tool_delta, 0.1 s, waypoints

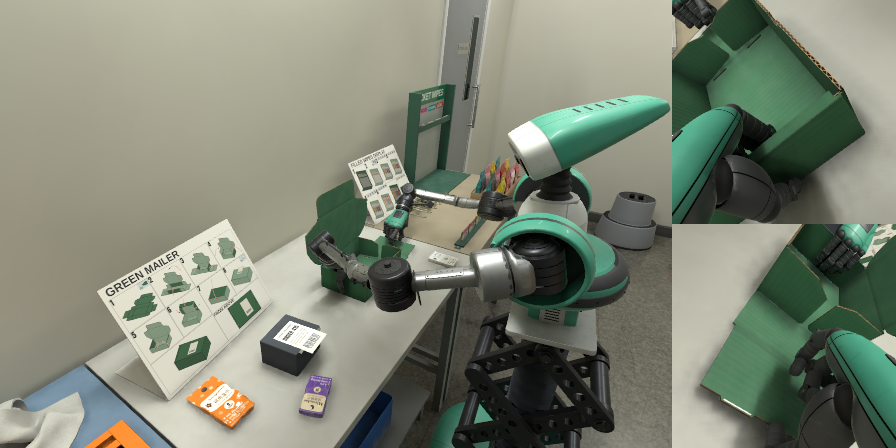R 237 746 1364, -8 99 -10, -55 -13 -83, 30, tips 16 16 107, 16 78 107, 6 43 74, -10 40 66, -21 39 60. L 21 737 1043, -4 100 -7, -61 -8 -79, 5, tips 16 -38 123, 21 -59 125, 4 -57 124, -13 -56 122, -28 -57 110. Base. Camera 758, 0 43 90, 100 1 0

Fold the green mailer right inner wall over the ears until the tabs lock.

R499514476495500499496t499504497i500500500m500500500r500500500l500500500 L501499506501501500495t500489496i499502500m500503499r500501500l500499500 B500500500
